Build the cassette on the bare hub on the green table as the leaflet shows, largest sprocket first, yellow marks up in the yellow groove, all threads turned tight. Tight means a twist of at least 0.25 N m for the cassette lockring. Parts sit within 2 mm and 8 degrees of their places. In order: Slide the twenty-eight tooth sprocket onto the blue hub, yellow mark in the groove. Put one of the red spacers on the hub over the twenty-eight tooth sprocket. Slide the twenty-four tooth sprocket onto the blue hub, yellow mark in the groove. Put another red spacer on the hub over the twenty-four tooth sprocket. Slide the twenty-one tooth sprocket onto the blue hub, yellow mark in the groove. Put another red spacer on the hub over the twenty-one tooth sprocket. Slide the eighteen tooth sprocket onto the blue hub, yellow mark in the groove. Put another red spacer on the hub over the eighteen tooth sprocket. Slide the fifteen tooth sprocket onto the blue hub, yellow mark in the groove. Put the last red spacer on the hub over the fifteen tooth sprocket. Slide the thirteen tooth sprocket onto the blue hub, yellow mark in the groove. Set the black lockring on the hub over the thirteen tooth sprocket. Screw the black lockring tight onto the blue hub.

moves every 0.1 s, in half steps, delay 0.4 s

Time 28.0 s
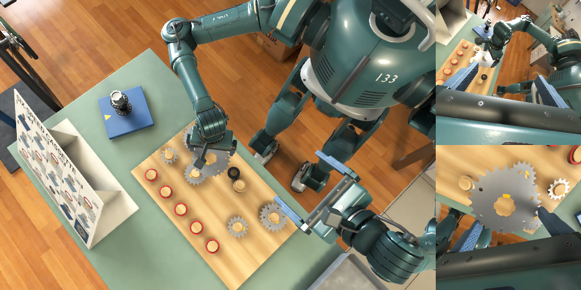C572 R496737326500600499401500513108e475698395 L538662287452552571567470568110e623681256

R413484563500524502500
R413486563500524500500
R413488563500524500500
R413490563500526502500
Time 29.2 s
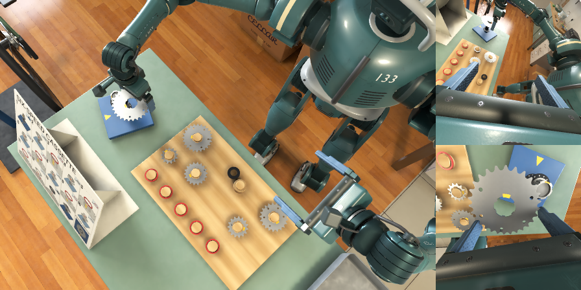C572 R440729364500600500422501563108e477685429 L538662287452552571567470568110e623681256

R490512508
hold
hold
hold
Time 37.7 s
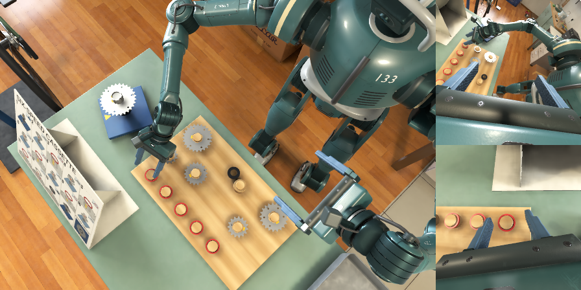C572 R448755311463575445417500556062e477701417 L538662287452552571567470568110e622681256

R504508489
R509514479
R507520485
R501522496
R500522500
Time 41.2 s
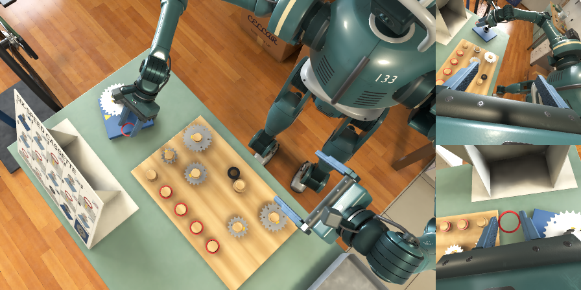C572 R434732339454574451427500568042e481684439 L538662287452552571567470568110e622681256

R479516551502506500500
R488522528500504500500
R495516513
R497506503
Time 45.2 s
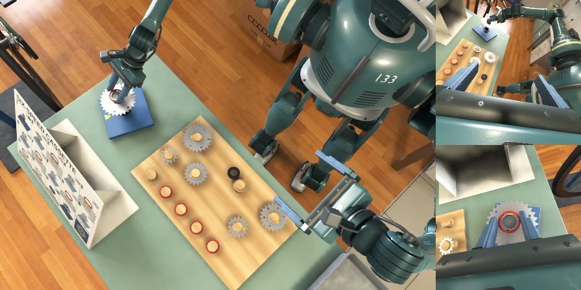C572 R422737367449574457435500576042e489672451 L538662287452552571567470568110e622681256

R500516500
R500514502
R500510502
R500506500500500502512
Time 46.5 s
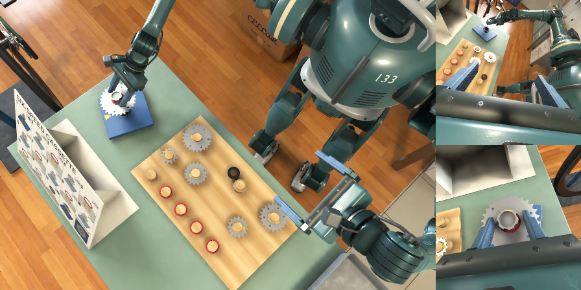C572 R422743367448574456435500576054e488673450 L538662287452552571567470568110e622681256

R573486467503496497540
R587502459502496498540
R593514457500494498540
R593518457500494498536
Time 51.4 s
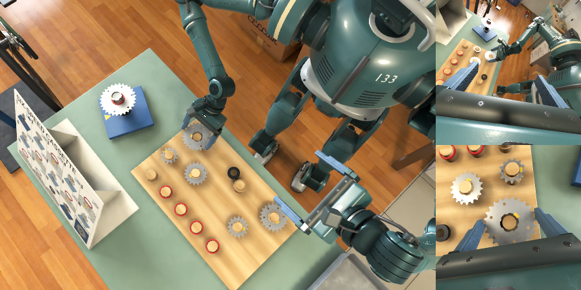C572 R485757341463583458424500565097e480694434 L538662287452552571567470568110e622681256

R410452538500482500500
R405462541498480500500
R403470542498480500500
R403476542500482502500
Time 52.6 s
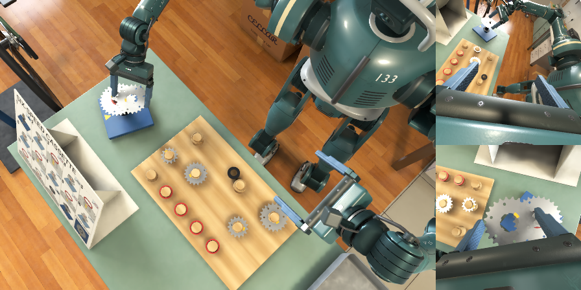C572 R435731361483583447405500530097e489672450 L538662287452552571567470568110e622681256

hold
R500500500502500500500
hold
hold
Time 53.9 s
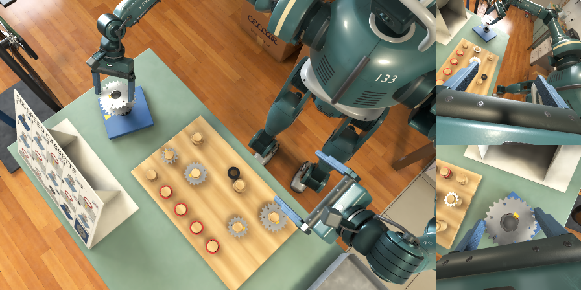C572 R423736366488583446402500521097e485677446 L538662287452552571567470568110e622681256

hold
R500500502
R498500502
hold
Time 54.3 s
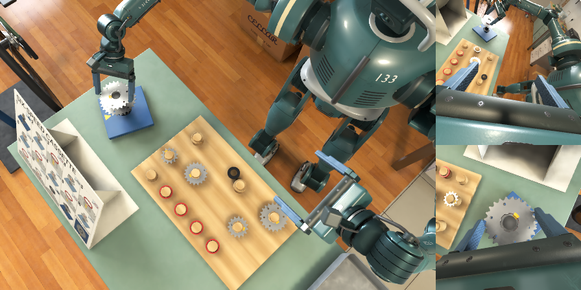C572 R423737366488583446402500521097e485677446 L538662287452552571567470568110e622681256

R498502498
hold
R502502498
hold
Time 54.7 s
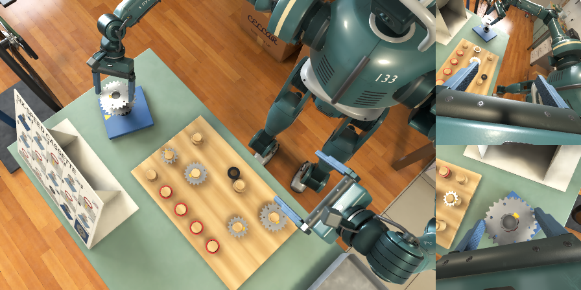C572 R423737366488583446402500521097e485677446 L538662287452552571567470568110e622681256

hold
R500500500
R500500500
hold
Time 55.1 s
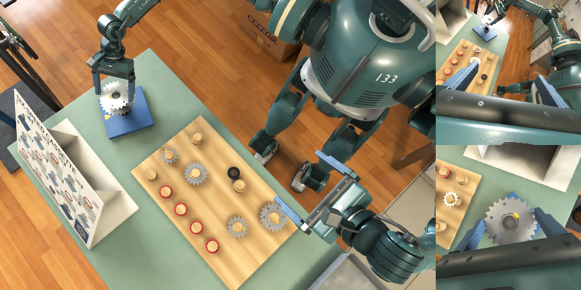C572 R423737366488583445402500521097e485677446 L538662287452552571567470568110e622681256

hold
R500508502
R500518502
R500522500
R500520500
R500514500
R500508500500500500512
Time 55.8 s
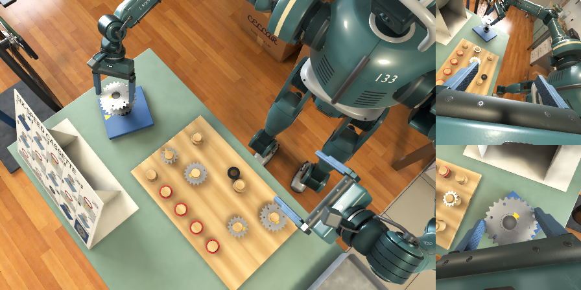C572 R423738366488583446402500521097e485678446 L538662287452552571567470568110e622681256

R500502500
hold
hold
hold
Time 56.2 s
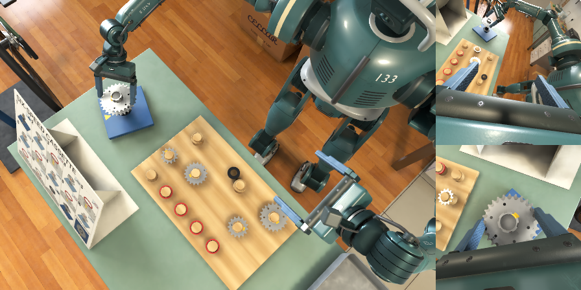C572 R423742366488583445402500521097e484679445 L538662287452552571567470568110e622681256

hold
R500476500
R503456495
R514456472496500499500
R526470444494500501460
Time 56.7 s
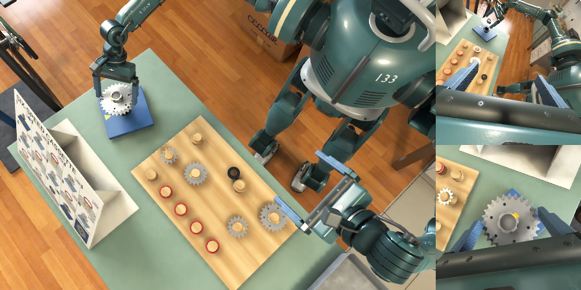C572 R423742366488583445402500521109e484679445 L538662287452552571567470568110e622681256

R539490423494500501460
R546502410491502502460
R547512406491502502465
R549516404491500502500
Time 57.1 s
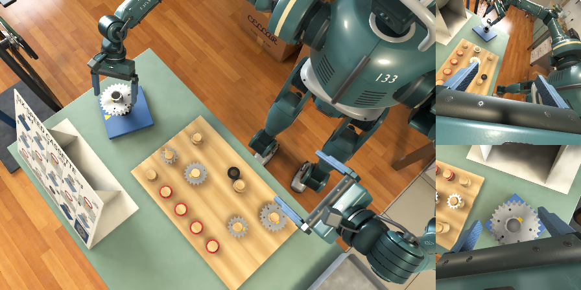C572 R425735362488582444402500521109e485677446 L538662287452552571567470568110e622681256

R549518404491500502500e479522463
R549520406494502501500e479526455
R547520408494502501500e480530451
R548526410
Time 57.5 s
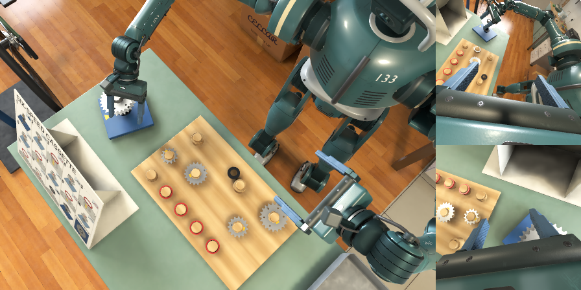C572 R435735344486579440403500522075e482681442 L538662287452552571567470568110e622681256

R548528410498500502500
R548532410498500502500
R547536414
R544540418498502500500
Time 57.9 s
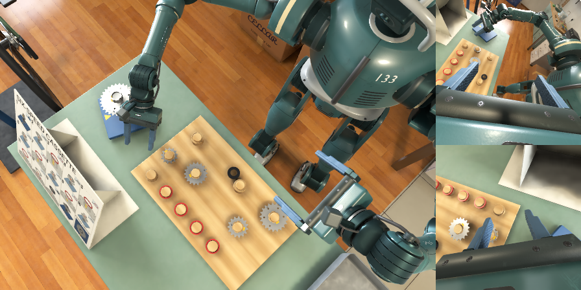C572 R446739324485576437403500523062e478687432 L538662287452552571567470568110e622681256

R538546428
R531548443
R520544465498500502500
R510536484
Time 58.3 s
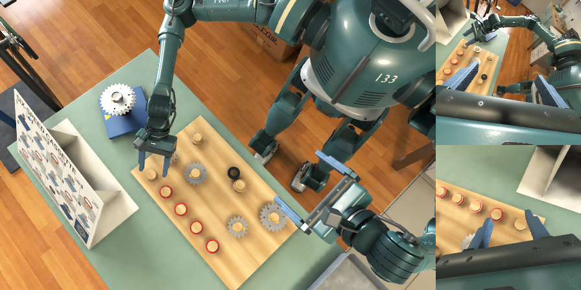C572 R456746305484575436403500523062e475696418 L538662287452552571567470568110e622681256

R503522495
hold
hold
hold
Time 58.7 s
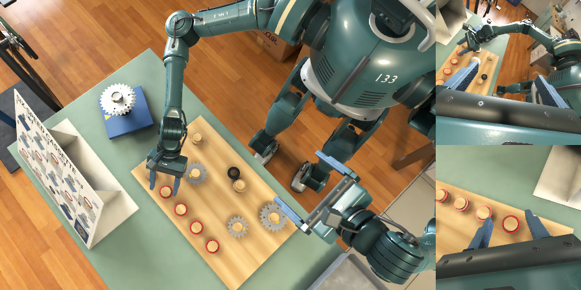C572 R462755295484574435403500524062e476704407 L538662287452552571567470568110e622681256

R498510502
R498520502
R500524502
R500520502
R500516502
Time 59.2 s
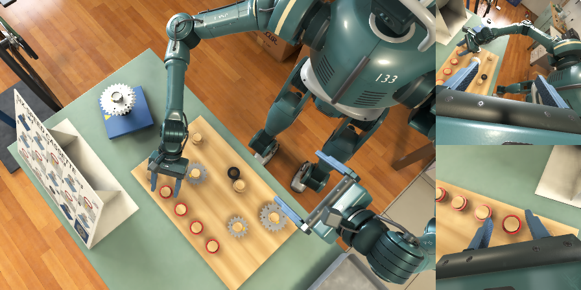C572 R463757294484574435403500524062e477705406 L538662287452552571567470568110e622681256

R500512500
R500508498
hold
hold
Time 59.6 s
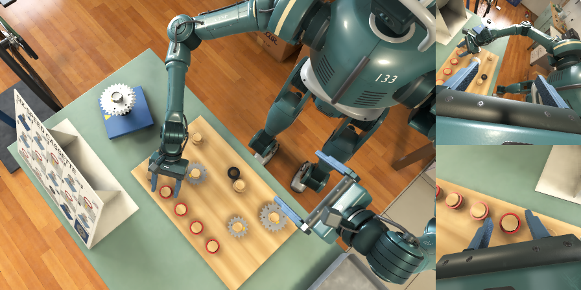C572 R462761295484574434403500524062e477707405 L538662287452552571567470568110e622681256

R500500500500500500469
hold
hold
hold
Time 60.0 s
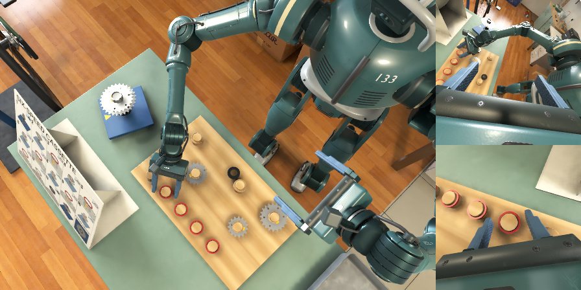C572 R462763295484574435403500524062e478707405 L538662287452552571567470568110e622681256

hold
hold
hold
hold
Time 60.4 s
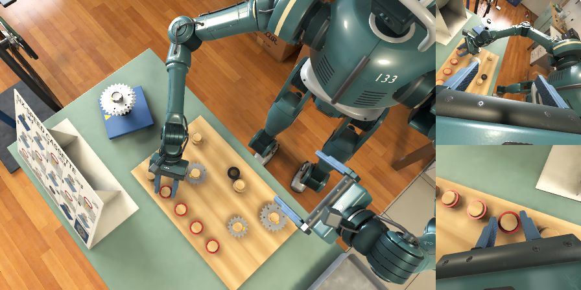C572 R462763295484574435403500524042e478707405 L538662287452552571567470568110e622681256

R500478500
R500454500500502500500
R495430505500508500500
R490420518500514500500e488462520
R477418542500518500500e490456539
R463428566500520500500
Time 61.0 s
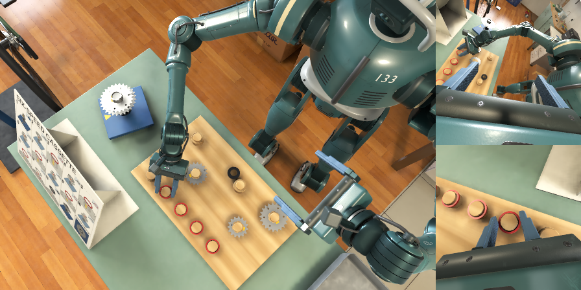C572 R462762295484574434403500524042e478707405 L538662287452552571567470568110e622681256

R456442582500520500500
R451454592500522500500
R449462595500522500500
R448470597500522500500
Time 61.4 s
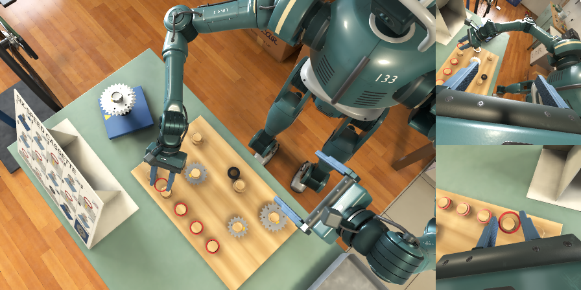C572 R460746299477574436406500533042e475700410 L538662287452552571567470568110e622681256

R448476597500520500500
R448478599500520500500
R447482601500522500500
R447488601500522500500
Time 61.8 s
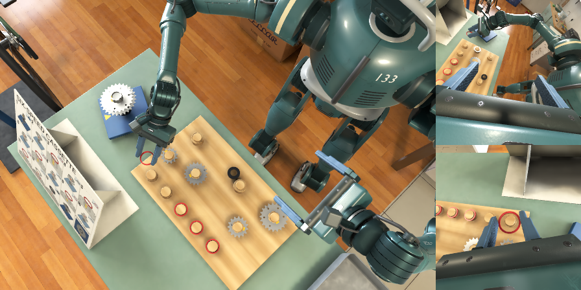C572 R449735318468574440412500548042e477691426 L538662287452552571567470568110e623681256

R447492601502520500500
R448496599502520500500
R453502592500520502500
R460510579500518502500
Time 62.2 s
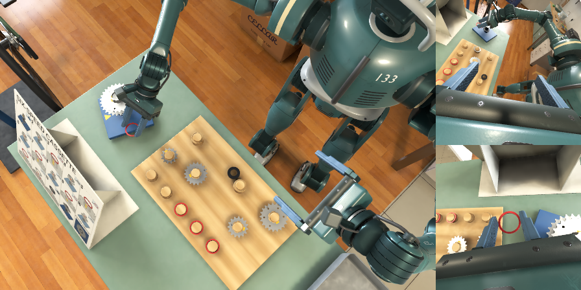C572 R437731339459574446421500561042e482682441 L538662287452552571567470568110e623681256

R472516555502512500500
R483522531502508500500
R493516513
hold
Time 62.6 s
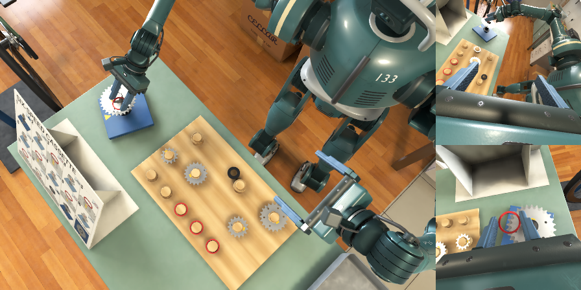C572 R426731359451574453431500572042e488673450 L538662287452552571567470568110e623681256

R500500500
hold
hold
hold
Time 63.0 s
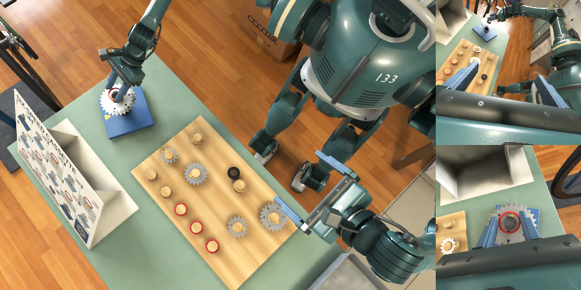C572 R422735367448574457435500576042e490671452 L538662287452552571567470568110e623681256

R500502498
R500506498
R500508500
R500506500
R500504500
R500504498
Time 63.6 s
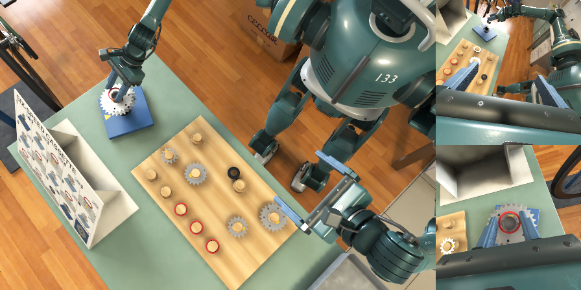C572 R422735367448574457435500576042e489671452 L538662287452552571567470568110e623681256

hold
R502502500
hold
R502500502
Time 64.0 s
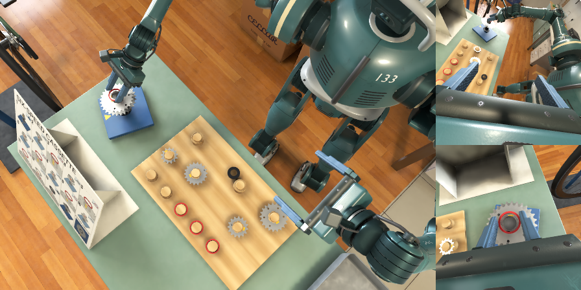C572 R422736367448574457436500576042e489672451 L538662287452552571567470568110e623681256

R500500502
hold
R498502500
hold
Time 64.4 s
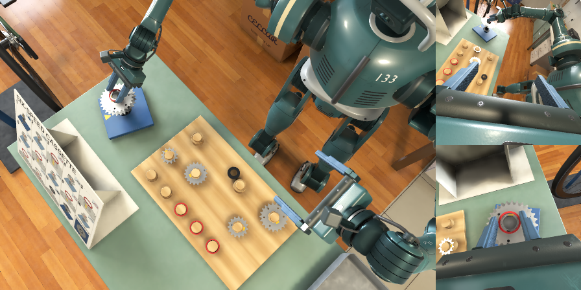C572 R422736367448574457436500576042e489672451 L538662287452552571567470568110e623681256

hold
R500500498
hold
R500502500
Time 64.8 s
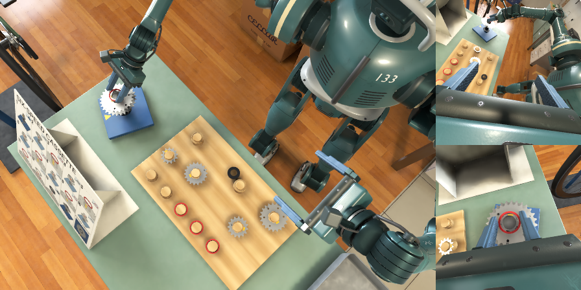C572 R422737367448574457436500576042e489672451 L538662287452552571567470568110e623681256

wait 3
R500506500
R500514500
R500520500
R500518500
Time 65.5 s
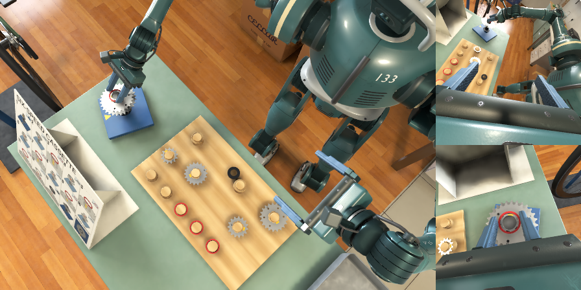C572 R422737367448574457436500576042e489672451 L538662287452552571567470568110e623681256

R502512500
R500506500500500500512
R500504500
hold
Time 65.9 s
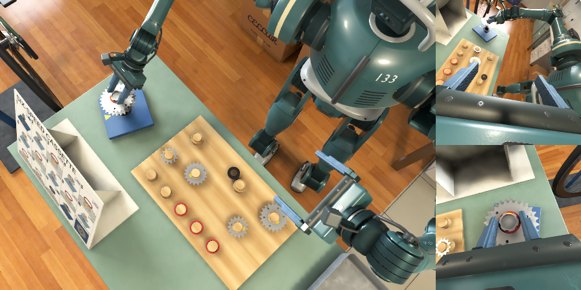C572 R422740367448574457436500576042e489673451 L538662287452552571567470568110e623681256

hold
hold
hold
R500474500
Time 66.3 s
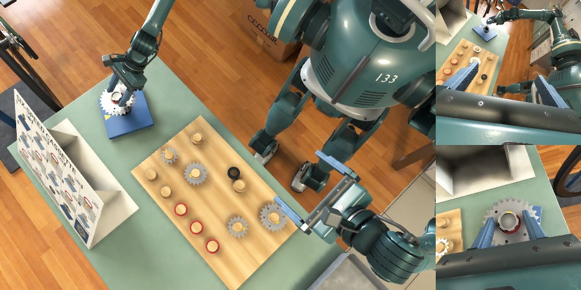C572 R422741367448574457436500576054e488673450 L538662287452552571567470568110e623681256

R505454495500496500500
R532458474500488500500
R562478450500480498540
R580492433500476498540
R587500429500474498540
R589506427500474498540
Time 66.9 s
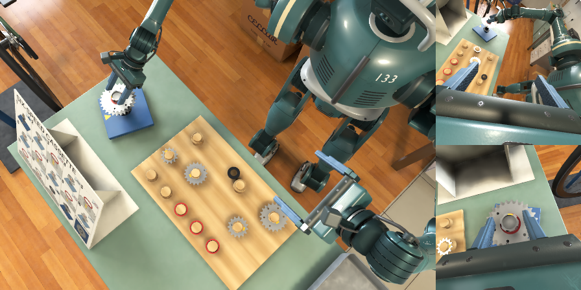C572 R422737366449574456435500576054e489672451 L538662287452552571567470568110e622681256

R589508427500476498500
R591508428500476498500
R591508428500474498500
R591510428500474500500
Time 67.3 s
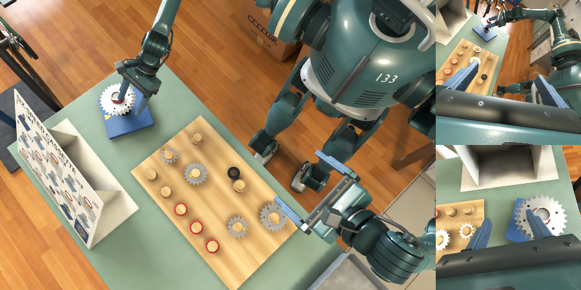C572 R438733355457574449423500564071e489672451 L538662287452552571567470568110e623681256

R589510427500474500500
R591510428500474498500e474542451
R591510428500474498500e474542441
R591510428500474498500e476544433
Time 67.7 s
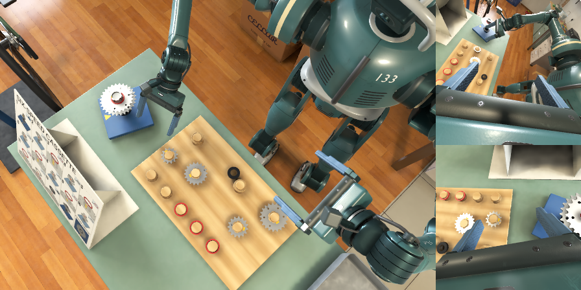C572 R458735340468575442413500549102e485678446 L538662287452552571567470568110e622681256

R591514430500476498500e479546428
R591514430500476500500
R591512430500474500500
R591514430500474498500
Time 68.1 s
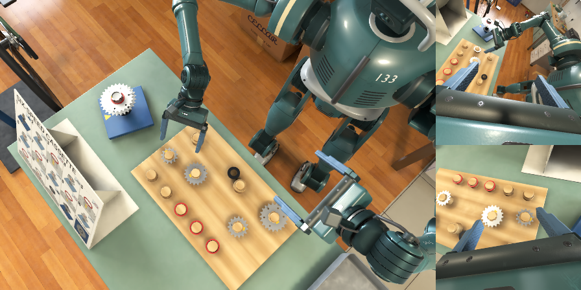C572 R478736325479575437405500531102e479687435 L538662287452552571567470568110e622681256

R591516430500476498500
R591516432502476500500
R591516432502474500500e508530408
R591518432500474498500e516526405
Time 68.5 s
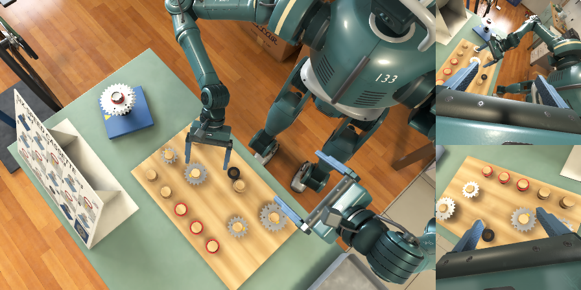C572 R497739311491575434401500513102e476697418 L538662287452552571567470568110e622681256

R589520431500476498500e521526411
R588522433500476500500e529526412
R588524435500476500500e533522415
R580528442500476500500
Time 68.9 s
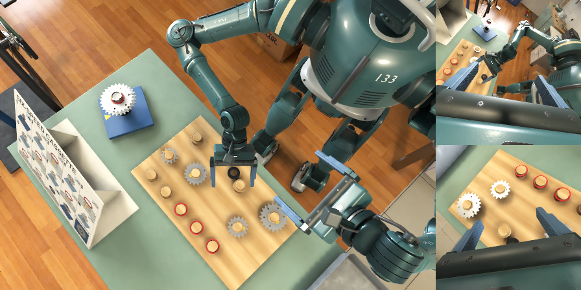C572 R517742297503576435400500495102e477706398 L538662287452552571567470568110e622681256

R566532449500480500500
R546532465500484500500
R529530482500490500500
R512518492498494500500
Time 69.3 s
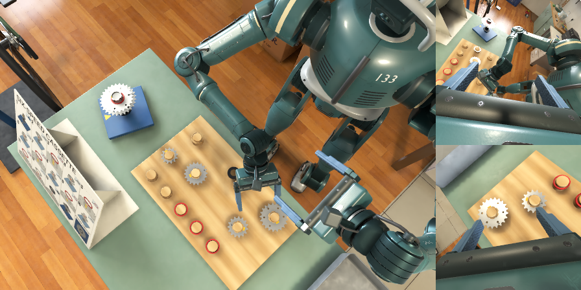C572 R536746283515576437403500477102e484712379 L538662287452552571567470568110e622681256

hold
hold
hold
R501512504
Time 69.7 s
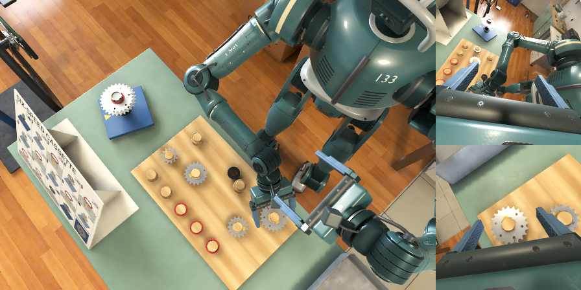C572 R547753275522577440406500465102e490715369 L538662287452552571567470568110e622681256

R502524509502500500500
R502528509
R501522504
R500518502
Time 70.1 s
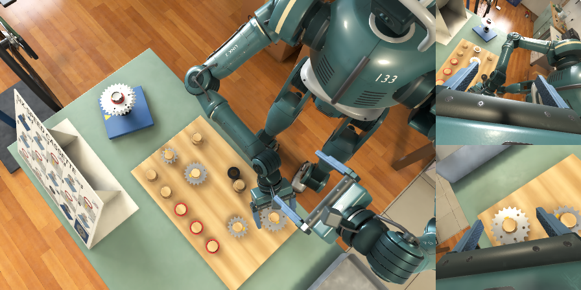C572 R548754275523576439407499464102e490715370 L538662287452552571567470568110e622681256

R498512500
hold
R500504500
R502502500500498500472
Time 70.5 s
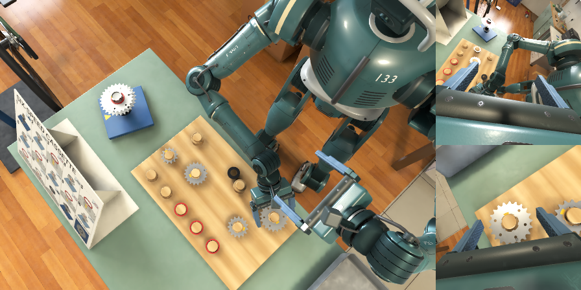C572 R548759276523576440407500464102e491718371 L538662287452552571567470568110e622681256

hold
hold
hold
hold
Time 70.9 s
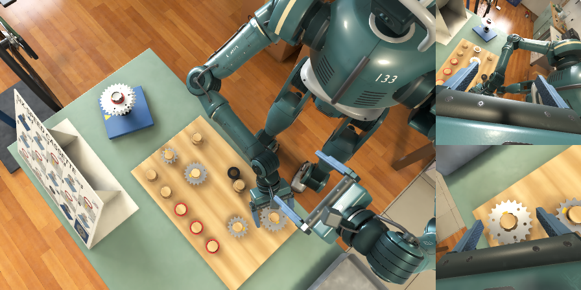C572 R548760276523576440407500464102e491718371 L538662287452552571567470568110e622681256

hold
hold
hold
R500480500500502500500
